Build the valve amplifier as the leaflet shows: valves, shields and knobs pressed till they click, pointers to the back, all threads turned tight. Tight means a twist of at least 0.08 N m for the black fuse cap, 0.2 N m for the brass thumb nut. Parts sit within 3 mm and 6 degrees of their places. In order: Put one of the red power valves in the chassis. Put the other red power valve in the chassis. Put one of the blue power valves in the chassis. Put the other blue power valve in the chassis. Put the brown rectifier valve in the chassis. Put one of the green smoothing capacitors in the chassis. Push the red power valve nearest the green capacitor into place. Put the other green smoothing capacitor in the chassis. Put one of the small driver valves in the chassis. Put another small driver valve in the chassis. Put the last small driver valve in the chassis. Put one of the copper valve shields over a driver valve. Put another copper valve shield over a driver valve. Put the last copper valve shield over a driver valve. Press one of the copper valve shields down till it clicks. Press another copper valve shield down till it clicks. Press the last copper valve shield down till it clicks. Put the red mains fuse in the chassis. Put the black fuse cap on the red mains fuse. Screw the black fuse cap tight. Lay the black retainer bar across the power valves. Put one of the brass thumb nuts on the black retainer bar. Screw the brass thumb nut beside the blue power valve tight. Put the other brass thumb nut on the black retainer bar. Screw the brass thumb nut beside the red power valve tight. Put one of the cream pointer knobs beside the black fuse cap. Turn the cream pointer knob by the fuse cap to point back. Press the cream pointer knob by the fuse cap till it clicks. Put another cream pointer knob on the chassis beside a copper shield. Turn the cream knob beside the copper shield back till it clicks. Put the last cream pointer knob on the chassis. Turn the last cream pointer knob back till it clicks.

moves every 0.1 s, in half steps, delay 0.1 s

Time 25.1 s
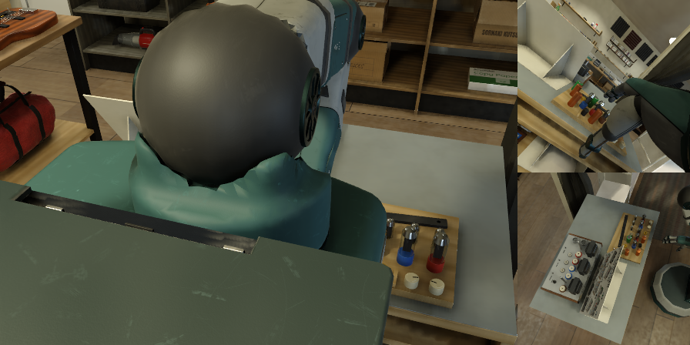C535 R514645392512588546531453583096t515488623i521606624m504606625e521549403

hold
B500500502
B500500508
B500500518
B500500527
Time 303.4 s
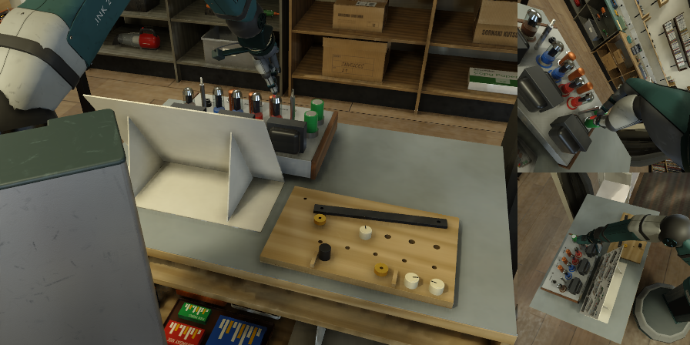C535 R514627523525597496521499598000t515538625i516555626m506544566e465519437

B513499421
R501500498500500500500 B513499424
B512499429
B511499435
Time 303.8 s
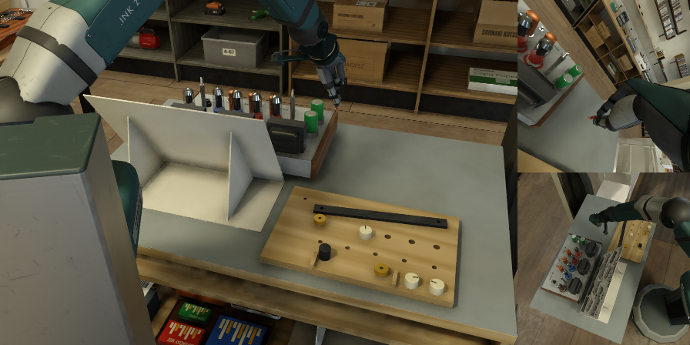C535 R548628505523597490543499590000t515538625i516555626m506544566e480520433

R500500500 B510500443
B508500453
R497500501 B506500463
B504500474
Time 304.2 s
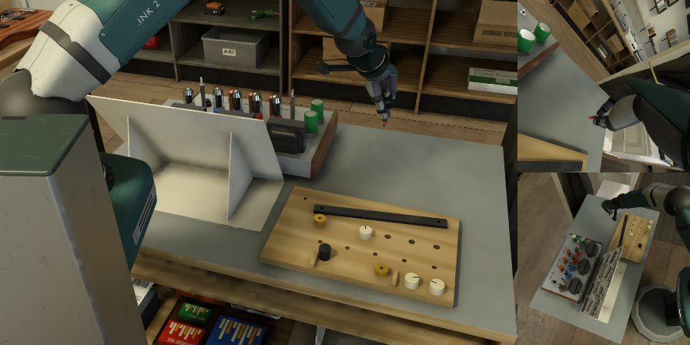C535 R570628487521597486558499581000t515538625i516555626m506544566e491520428

B503500486
R499498502
hold
hold
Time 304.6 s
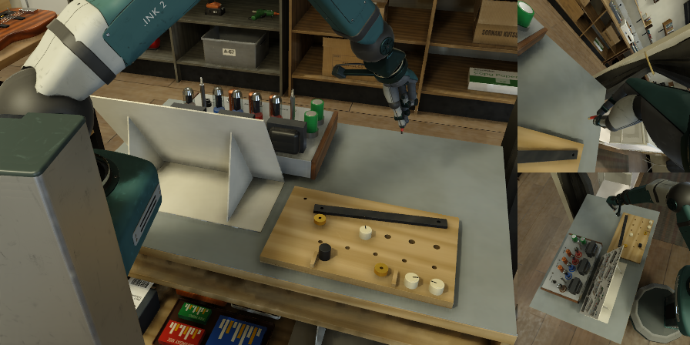C535 R576628481520597486562499578000t515538625i516555626m506544566e494519427

hold
hold
R489496510500498500500
R474492523500494500500
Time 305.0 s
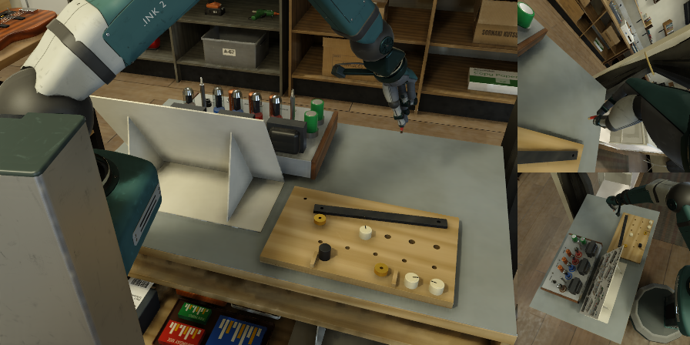C535 R576627482520597486562499578000t515538625i516555626m506544566e494519427

R450494541500490500500
R429498557500486500500
R420498568500482500500
R416500571500482500500
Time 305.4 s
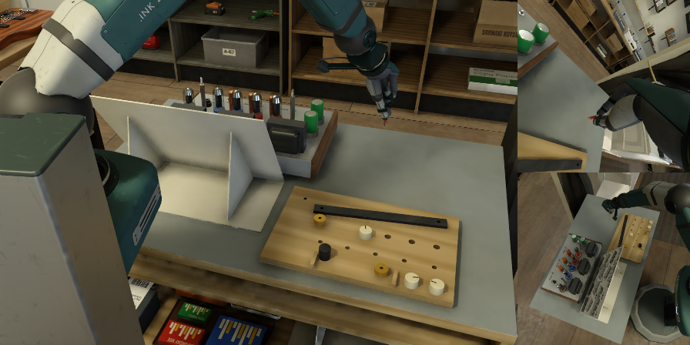C535 R566626490521597487556498583000t515538625i516555626m506544566e489517430

R416504571500482500500
R416504571500482500500
R413504572499480502500
R413504574499480502500
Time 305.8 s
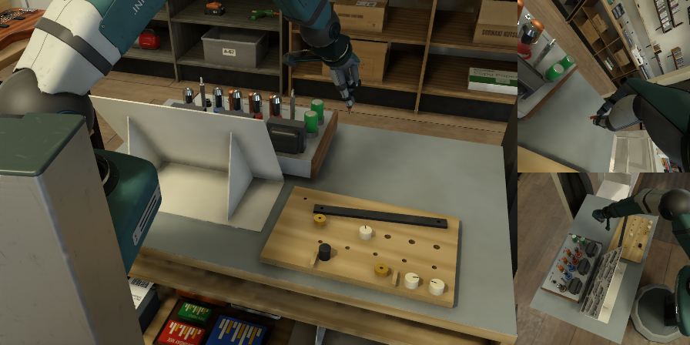C535 R549627505523597490544498590000t515538625i516555626m506544566e482515436

R415506573500480500500
R413506572502482501500
R413506572502482501500
R413506574500480500500
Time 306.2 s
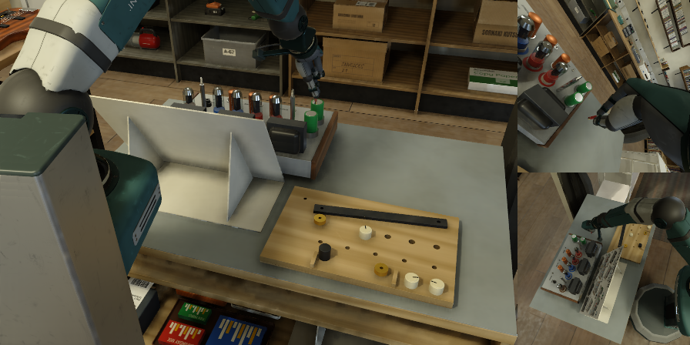C535 R532628520524597493531499595000t515538625i516555626m506544566e475516443

R413508574500480500500
R413508572500482500500
R413508572502482501500
R413508572502482501500
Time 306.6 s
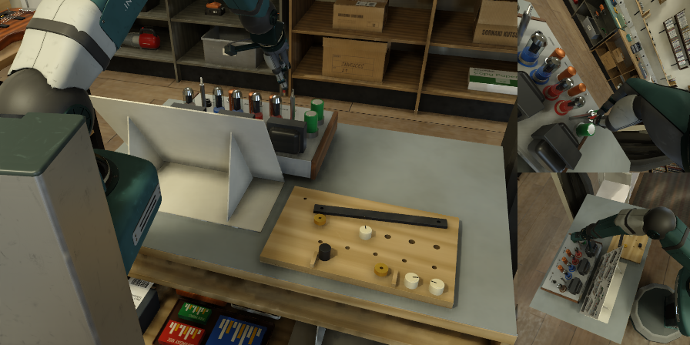C535 R514629535525597497517499598000t515538625i516555626m506544566e468519450

R413510572500482500500
R412512570500484500500
R414514570502484501500
R414514570502484501500
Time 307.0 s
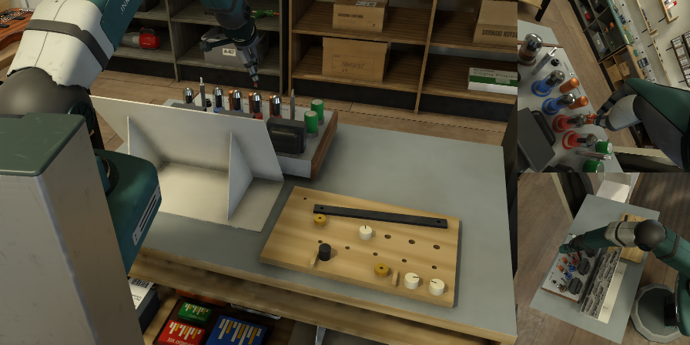C535 R496632550525597500504499600000t515538625i516555626m506544566e461525457

R414518570500484500500
R415522569500484500500
R417528569502486501500
R419536566502486501500
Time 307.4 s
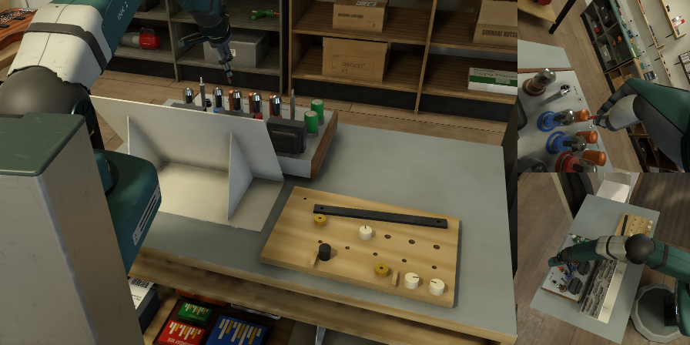C535 R479635565525597502493499600000t515538625i516555626m506544566e454535464

R429548557502488501500
R443558546502490501500
R468556527
R486546511t501507497i501494498
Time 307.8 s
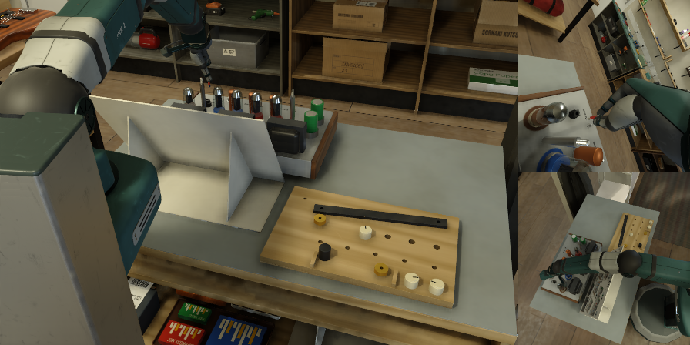C535 R464645578524597504484499599000t515538625i516555626m506544566e448552470

R497526501
R500512500
R500504500
hold
